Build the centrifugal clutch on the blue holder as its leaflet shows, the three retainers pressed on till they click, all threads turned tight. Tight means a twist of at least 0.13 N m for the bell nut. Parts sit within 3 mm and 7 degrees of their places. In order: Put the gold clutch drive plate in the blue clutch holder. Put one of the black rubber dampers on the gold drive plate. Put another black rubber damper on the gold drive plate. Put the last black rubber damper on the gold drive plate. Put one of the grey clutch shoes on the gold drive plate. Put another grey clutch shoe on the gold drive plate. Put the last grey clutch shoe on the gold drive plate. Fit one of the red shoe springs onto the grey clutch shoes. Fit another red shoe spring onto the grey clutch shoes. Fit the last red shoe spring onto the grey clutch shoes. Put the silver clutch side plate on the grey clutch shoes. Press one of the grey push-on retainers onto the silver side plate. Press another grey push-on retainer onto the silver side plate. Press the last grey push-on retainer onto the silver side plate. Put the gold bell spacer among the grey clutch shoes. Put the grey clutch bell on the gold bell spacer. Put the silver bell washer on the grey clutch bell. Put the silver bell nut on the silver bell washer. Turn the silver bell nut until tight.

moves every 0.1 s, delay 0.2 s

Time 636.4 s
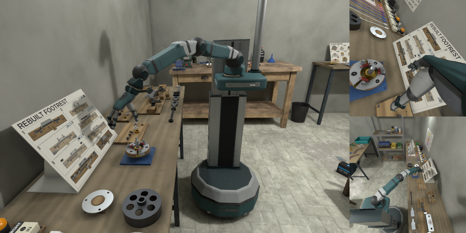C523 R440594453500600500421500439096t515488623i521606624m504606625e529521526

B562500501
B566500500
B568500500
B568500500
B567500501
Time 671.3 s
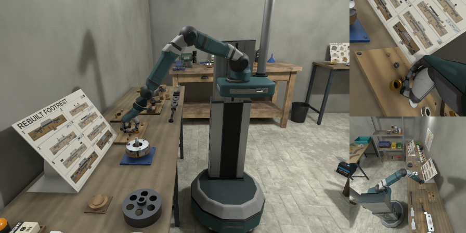C523 R436626495500600500404500470002t518533606i519558607m506544568e518507524

R500495500
R503492504500501500500
R509486510
R518481518500502500500
R528479526500504500500
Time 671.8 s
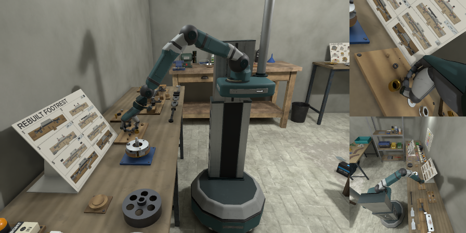C523 R437623496500600500404500471002t518533606i518558607m506544566e520503525

R533478531500504500500
R534478533500505500500
R534479534500505499500
R534479534501505499500
R531481531501505499500
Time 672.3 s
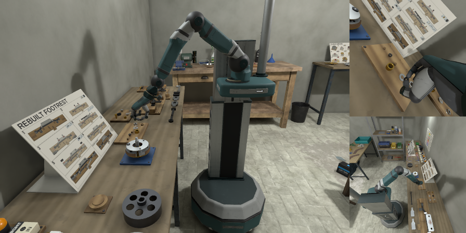C523 R452611511499600499402499478002t518533606i518558607m506544566e531486534

R526484527500505499500
R519488520
R512492514501502499500
R507495509
R503498504500501500500
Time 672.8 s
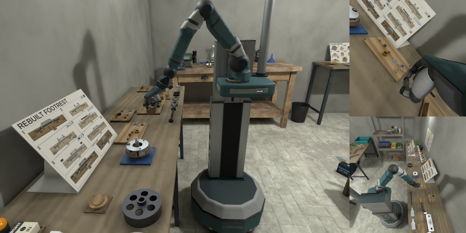C523 R466603524499600500401499486002t518533606i518558607m506544566e542476540

hold
R500500501
hold
hold
B501500500
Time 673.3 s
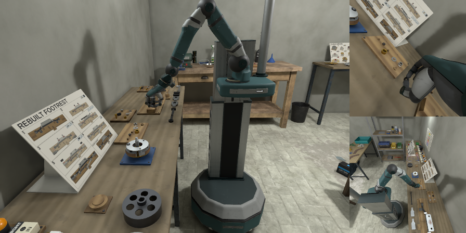C523 R467602526500600500401500487002t518533606i518558607m506544566e543475540

B506500500
B516500499
B528500499
Rt499501499 B540500499
B549500498
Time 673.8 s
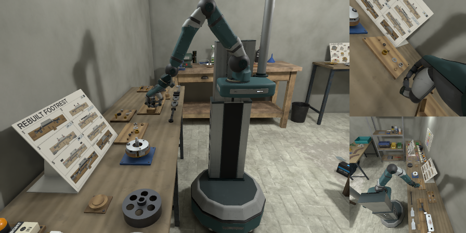C523 R467602522500600500401500487002t518533606i518558607m506544566e542475534

B556500498
B561500498
B565500498
B566500497
B565500497
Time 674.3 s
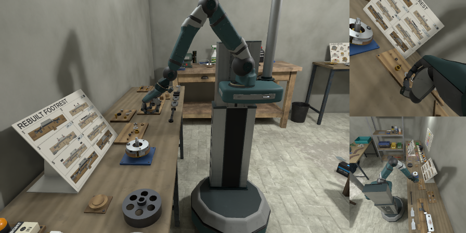C523 R465602494500600500401500487002t518533606i518558607m506544566e540475504

B562500497
B556500498
B548500498
B538500499
B528500499
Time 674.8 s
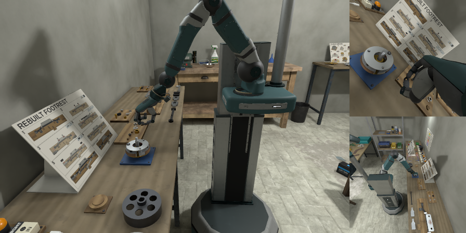C523 R462602462500600500401500488002t518533606i518558607m506544566e537475473

B516500499
hold
hold
hold
hold
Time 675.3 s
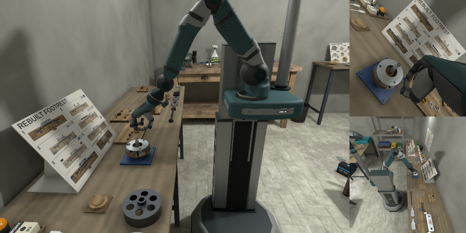C523 R461602452500600500401500489002t518533606i518558607m506544566e537475465

R500512495500499500500
R501523492500498500500
R500523493500498500500
R500515495
R501507497500499500500
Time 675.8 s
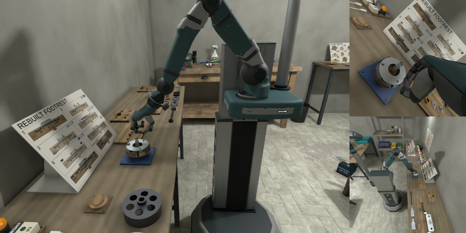C523 R461608450500600500401500487002t518533606i518558607m506544566e532479463

hold
hold
hold
hold
hold
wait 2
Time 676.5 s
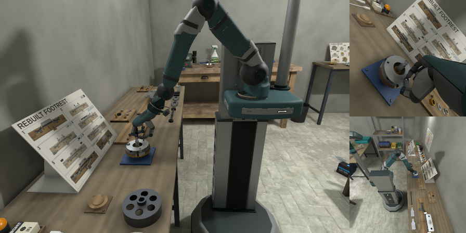C523 R461611449500600500401500486002t518533606i518558607m506544566e530481463

R499501499
R499502499
R500504499
R500505500
R500505500
R500504500
hold
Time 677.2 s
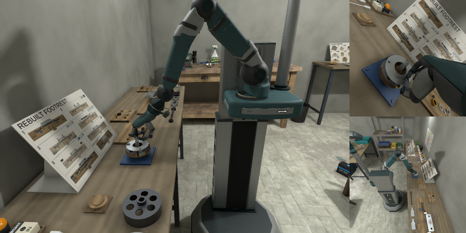C523 R461613449500600500401500486002t518533606i518558607m506544566e529482463

hold
hold
R500502500t499502499i501496498
R500504500t499505498i501493497
R500505500t500507497i502491495m500501498
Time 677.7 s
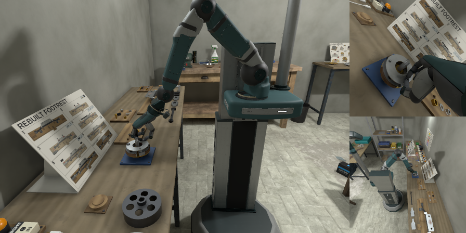C523 R461614449500600500401500486002t517534606i519558607m506544566e528482462

R500508500
R500510500m500501498
R501510500t502508497i501492497m500500498
R500510500m500500498
hold
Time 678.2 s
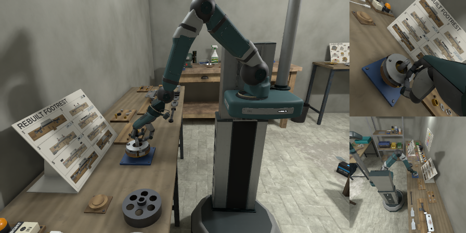C523 R461614449499600500401499486003t517534605i519558607m506545564e528483462

hold
R500506499t501504499i500496499
R500503499t500500501i500499500m500500501
R500502500t500497501i500502500
R500500500t500496500i500504500
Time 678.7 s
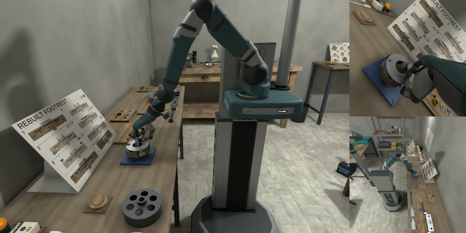C523 R461614449499600500401499486003t517534605i519559607m506545563e528483462

R500499500t500496500
R500498501t500499499i500503500
R500498501t500499500i499502500m500499505
Rm500500506
Ri499501501m500500506
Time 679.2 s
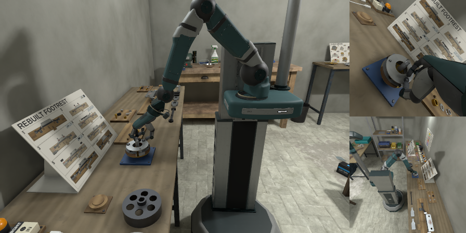C523 R461614449500600500401500486008t517530605i519563607m506545564e528482462

Rt500500501i499501501m500500506
R499499502t500498501i499502501
R495494507500502500500m500499503
R490490515500504500500m500500502
R483489526500506500500
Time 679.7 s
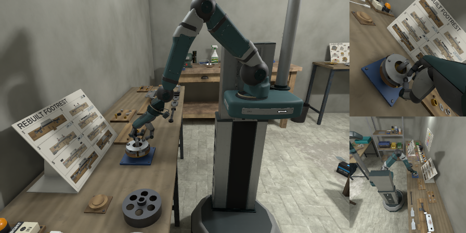C523 R460612450500600500401500487011t517528606i517565608m506544573e529482463

R477492535500508500500
R474496538500508500500
R474500539500508500500
R475507539500508500500
R477514537500507500500
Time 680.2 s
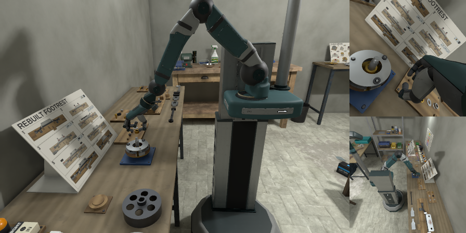C523 R448609467500600500400500500012t517527607i517566608m506544574e526484471

R480516532500505501500
R485516525500504501500
R490512518500503500500
R494508512500502500500
R497503506
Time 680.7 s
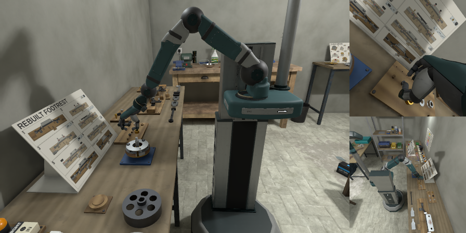C523 R438617482501600500401501510012t517527607i517566608m506544574e519493477

R499501502
hold
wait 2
R500504500
R500508500
R500511500
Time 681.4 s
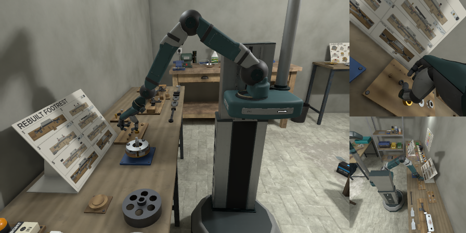C523 R437618483500600500401500511012t517527607i517566608m506544574e517494478

R501511499
R501509499
R500506500
hold
hold
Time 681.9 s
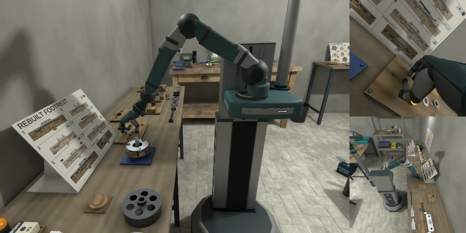C523 R437622483500600500401500511012t517527607i517566608m506544574e515497478

hold
Rt501505500i501494500
hold
hold
Rt500503500i501495500
hold
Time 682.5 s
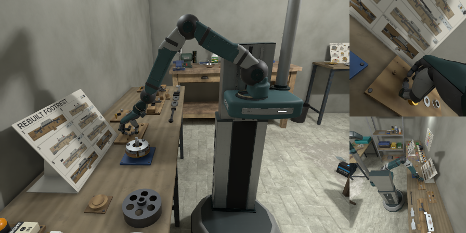C523 R437623483500600500401500511006t518531607i518561608m506544574e515497478

Rt500502500
Rt500499499i500498498m500500499
Rt500500498i500497497m500500497
hold
Rt500503499i500497500m500500497
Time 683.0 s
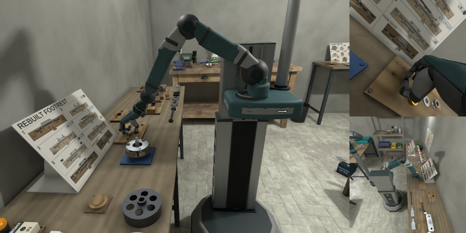C523 R437623483500600500401500511003t518532607i519558608m506544574e515497478

Rm500500497
Rt500502499i500498500m500500497
R500501500
R500500500
R500498500
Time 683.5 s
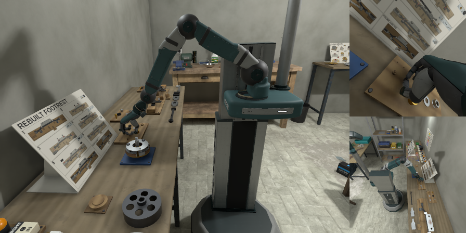C523 R437623483500600500401500511003t518533607i518558609m506544569e515497478

R501492497500499500500
R504482491500498500500
R507473482500496501500
R511467474500495500500
R513465467500494500500
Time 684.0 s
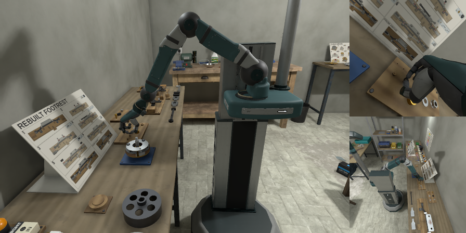C523 R439618480500600500400500509003t518533606i518558609m506544568e519492476

R515467464500493500500
R516473460500492499500
R518481455500491499500
R519490452500490500500t500502499i500496498
R519496451500490500500i501496498m500500499
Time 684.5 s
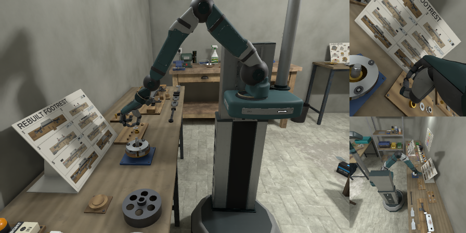C523 R447602462500600500400500496003t518533606i518558609m506544568e531479468

R519501451499490499500
R520507451499490499500m500500498
R517514458500491500500
R511521472500494500500
R506523484500497500500
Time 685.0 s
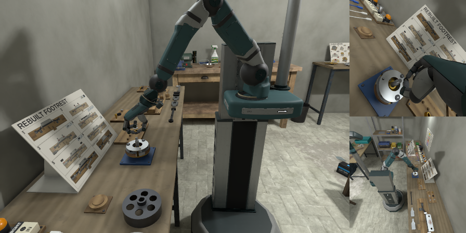C523 R457602438500600500403500477003t518533607i519558608m507544567e534478458

R503519492t500501499m500500501
R502511495
R501504498500500500500
R500501499i500497499m500500501
hold
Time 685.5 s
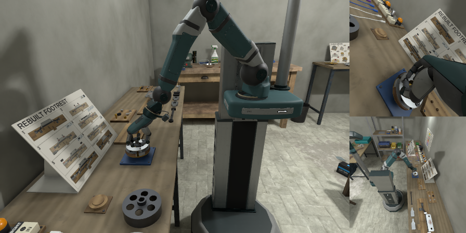C523 R460611432500600500404500473003t518533607i519557608m507544567e530482455

hold
hold
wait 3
R500501500
R500503500
R500505500
